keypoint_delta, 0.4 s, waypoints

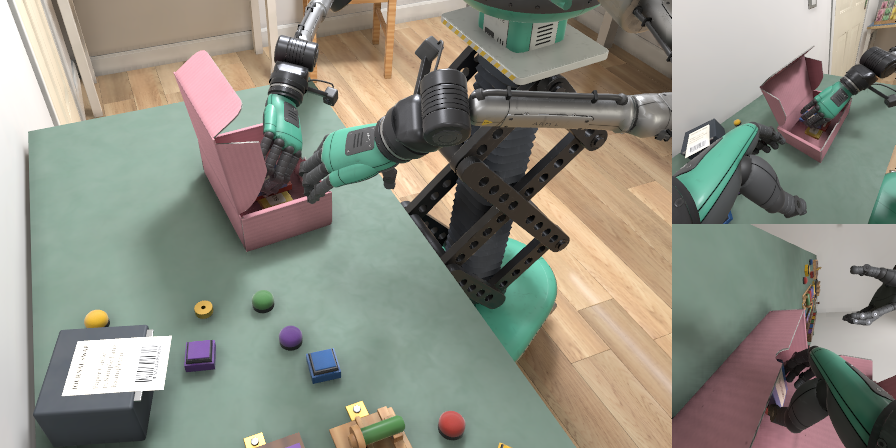R -132 634 806, -62 73 -30, 44 0 -90, 43, tips 16 20 124, 21 80 125, 5 77 126, -12 73 122, -27 75 109. L 22 515 650, 5 92 38, 99 0 -12, 84, tips 15 3 124, 21 -96 126, 4 -96 125, -13 -97 122, -27 -97 106. Base. Camera 1482, 0 68 74, 100 0 0

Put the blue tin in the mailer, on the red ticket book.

R500504500506500488493500513t502513497i499490499m500496499r500500500l500500500 L499500501t500500500i500500500m500500500r500500500 B500501500
